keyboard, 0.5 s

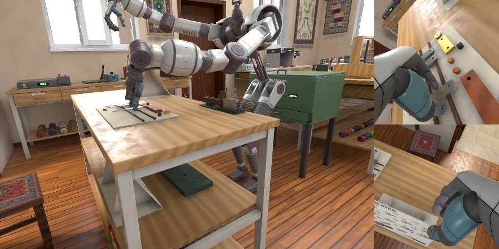R -462 -265 1610, 55 84 4, -73 50 -46, 30, tips 21 33 153, 30 83 154, 6 83 154. L -256 182 950, -14 99 -9, 52 0 -86, 16, tips 21 -33 153, 23 -84 155, 9 -54 92. Camera 1034, -1 29 96, 100 4 0

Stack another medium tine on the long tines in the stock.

R> x1 L> f2 x7 thumb 0 -5 0 index 0 6 0
